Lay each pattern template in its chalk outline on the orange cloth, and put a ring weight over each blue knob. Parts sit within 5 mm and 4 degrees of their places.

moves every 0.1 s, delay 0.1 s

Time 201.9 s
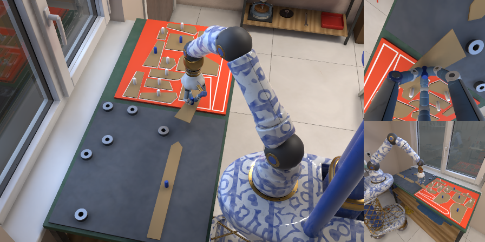C551 R513782509500600499400500504009t500488646i512507646m490506646e536666451

R528500554500484501500e516521532
R525500547501486501500
R518500535501489500500
R512500523501493500500
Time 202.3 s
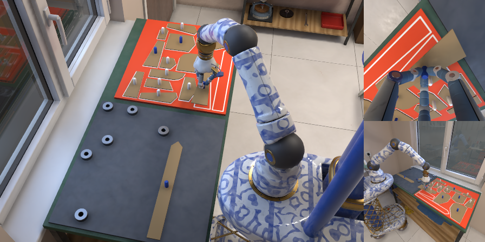C551 R525782532500600499402500481009t500488646i512507646m490505646e544677467

R505500511
R501499503501499500500
R499499500
hold
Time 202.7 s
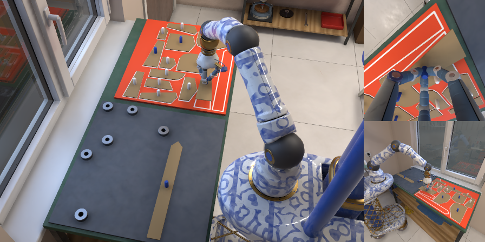C551 R527782535500600500403500478009t500488646i512507646m490505646e545678468

R500502500
R499511501500501499500
R498521502500502499500
R498525502
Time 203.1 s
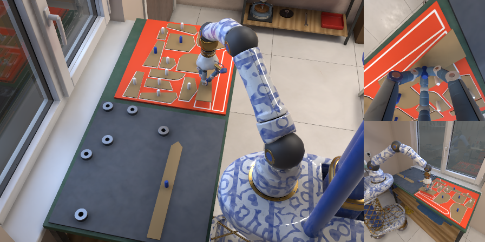C551 R526786536501600500402501479009t500488646i512507646m490505646e544681470

R499524500
R500518500500500500500
R500511500
R500505500
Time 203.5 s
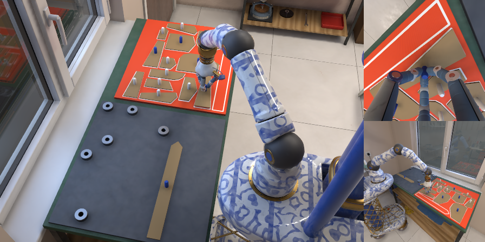C551 R526794536501600499402501479009t500488646i512507646m490505646e543686472

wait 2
Rt500511495i485492491m514492492
R500501500t500504498i495497497m505497497
Rt500499500i501500500m499500500
Rt500499500i501501500m499501500
Rt500498500i501501500m499501500
R500499500t500498500i501501500m498501500
